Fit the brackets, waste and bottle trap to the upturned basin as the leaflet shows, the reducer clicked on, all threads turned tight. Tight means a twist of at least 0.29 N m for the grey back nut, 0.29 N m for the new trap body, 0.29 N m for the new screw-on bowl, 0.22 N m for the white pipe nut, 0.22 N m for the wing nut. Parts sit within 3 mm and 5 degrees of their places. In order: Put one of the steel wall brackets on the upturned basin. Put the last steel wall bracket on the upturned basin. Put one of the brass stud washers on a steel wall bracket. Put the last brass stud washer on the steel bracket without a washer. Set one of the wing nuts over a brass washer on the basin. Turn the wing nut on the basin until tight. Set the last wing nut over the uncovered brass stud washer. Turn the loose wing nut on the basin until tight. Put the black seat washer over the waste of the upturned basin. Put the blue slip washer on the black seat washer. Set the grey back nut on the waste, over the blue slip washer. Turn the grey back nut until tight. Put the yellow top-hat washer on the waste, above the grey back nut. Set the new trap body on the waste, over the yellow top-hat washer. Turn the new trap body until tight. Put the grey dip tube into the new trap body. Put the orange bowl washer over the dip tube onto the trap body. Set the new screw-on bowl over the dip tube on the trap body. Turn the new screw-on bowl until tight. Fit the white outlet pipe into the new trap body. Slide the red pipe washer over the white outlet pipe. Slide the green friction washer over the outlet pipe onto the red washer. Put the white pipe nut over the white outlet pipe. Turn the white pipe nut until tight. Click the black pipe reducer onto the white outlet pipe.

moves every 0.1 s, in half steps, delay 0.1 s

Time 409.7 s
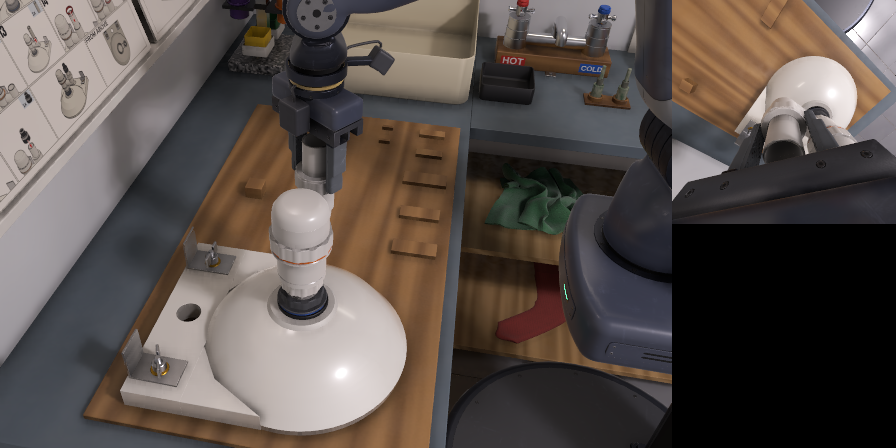C540 R494626421500600500560500420054e571532423

R502498501500566500500
R502498501500524500500
hold
hold
R500498500500500500511
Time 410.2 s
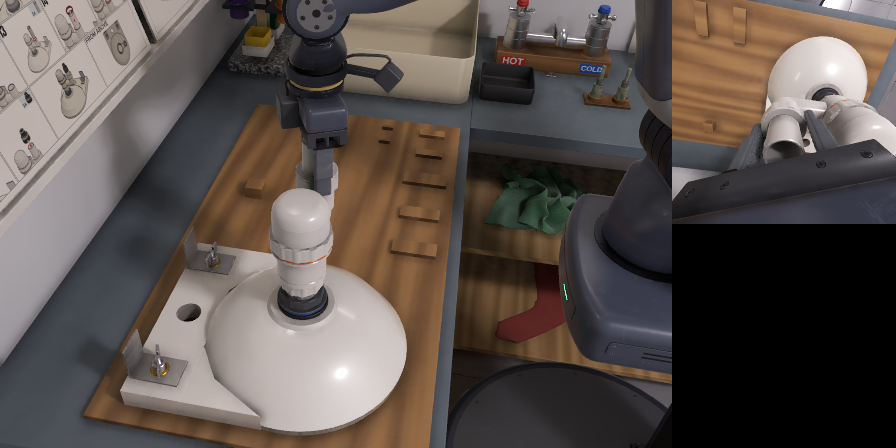C540 R494626421500600500524500403054e571532423

hold
hold
hold
R503500502500492500500
R503500502500454500500
